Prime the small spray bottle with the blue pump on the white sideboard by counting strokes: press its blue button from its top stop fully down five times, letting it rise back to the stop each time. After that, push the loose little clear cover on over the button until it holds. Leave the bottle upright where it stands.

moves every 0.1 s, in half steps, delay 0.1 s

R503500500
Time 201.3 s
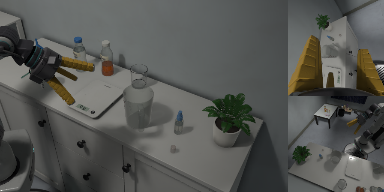C539 R455645441576565510477540411101e344615426

R503496500
R503484500e500482500
R501466498e500464500
R501454498e500456500
R503450500e502458501
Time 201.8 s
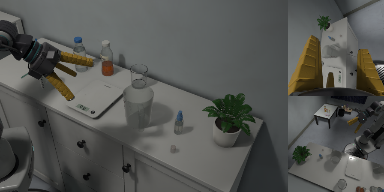C539 R454638441576565510477540411101e344609426

R503454500e503458500
R503458500e500458500
R503460500e500458500
R503464500e500458500
R503476500e497462500
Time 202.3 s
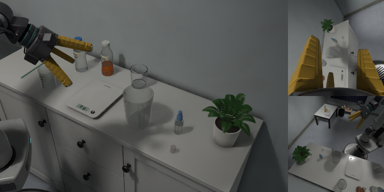C539 R455625441576565510477540411101e344597426

hold
hold
hold
hold
hold
R518510503503502502460
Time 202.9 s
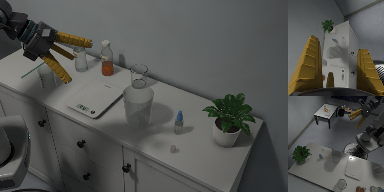C539 R454625441576565510477541411101e344595426

R537520510508506506460
R557532517512508507460
R569538521517512507460
R579544524518514509460
R585548526519514511460
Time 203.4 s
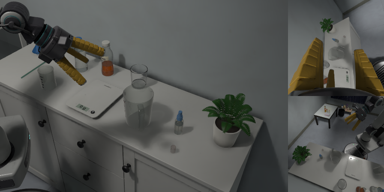C539 R467632445573568511468548418080e360591428

R587550527519516511460
R586550528520516510460
R584550527518516509460
R584550527517518510460
R584548527517518510460
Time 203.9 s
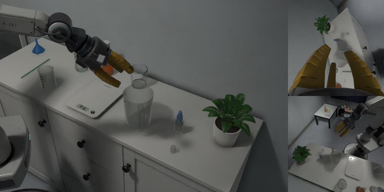C539 R493647454566574513449557435033e388593433

R584548527517518510466
R584550527517518510500
R584552527517520510500
R583552526516520509500
R581552525516520509500
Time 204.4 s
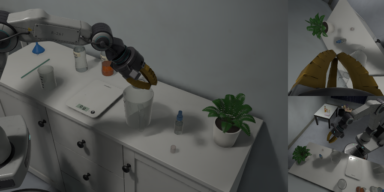C539 R513660461561578513434559453001e414604439

R581556525516520509500
R578556525514518508500
R572552523511518508500
R563546519510516507500
R551536515509512504500
